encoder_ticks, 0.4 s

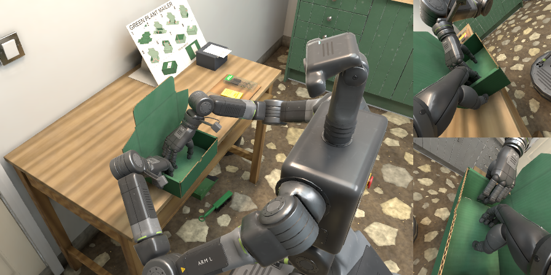R joints 55 21 -48 95 64 -78 -19, 481 -6 858, 0 0 -100, 30 95 0, 50, tips 14 13 125, 21 76 125, 4 79 125, -12 77 122, -28 79 109. L joints 49 31 -34 95 82 -89 -46, 468 117 870, 0 -6 -100, -2 100 -6, 22, tips 16 -37 123, 21 -74 125, 4 -74 126, -13 -73 122, -28 -70 109. Torso joints 254. Base. Camera -45 657 1767, 39 -61 -69, -85 -53 0
2669,2284,1498,3132,2779,1160,1836,50,14,13,125,21,76,125,4,79,125,-12,77,122,-28,79,109,2603,2397,1663,3127,2976,1036,1521,22,16,-37,123,21,-74,125,4,-74,126,-13,-73,122,-28,-70,109,254,0,0,2048

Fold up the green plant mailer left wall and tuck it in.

2658,2287,1490,3122,2772,1163,1830,35,16,25,124,21,76,126,4,72,125,-12,77,121,-27,79,109,2579,2403,1696,3121,3014,1057,1489,0,20,-66,108,20,-55,121,4,-63,122,-12,-66,120,-28,-69,109,254,0,0,2048
